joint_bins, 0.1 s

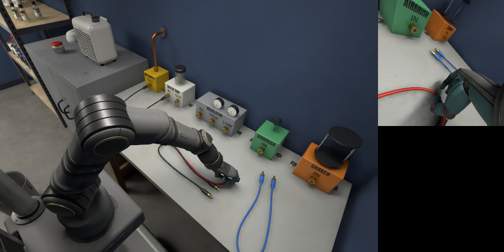R joints 56 25 37 118 99 -38 -66, 445 -230 18, 8 3 -100, 32 -95 0, 9, tips 14 24 90, 15 55 92, 5 37 62. Torso joints 465. Base. Camera 58 -369 651, 56 46 -69, 66 -75 3

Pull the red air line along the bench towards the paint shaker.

127 131 126 128 122 130 132 29 128 128 128 128 128 128 128 128 128 128 128 128 128
